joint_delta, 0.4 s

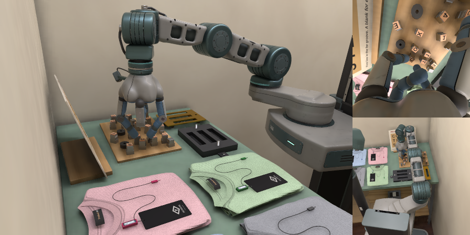R joints 55 -72 65 25 -59 90 -96, 617 76 59, 0 0 -100, -99 13 0, 21, tips 0 -20 158, 126 0 136, 0 20 158, 23 0 98. Torso joints 544. Base. Camera 650 702 353, -18 -91 -37, -98 19 2

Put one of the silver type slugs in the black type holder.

R504497512489500499504499t500500500i500500500m500500500r500500500 B500500500
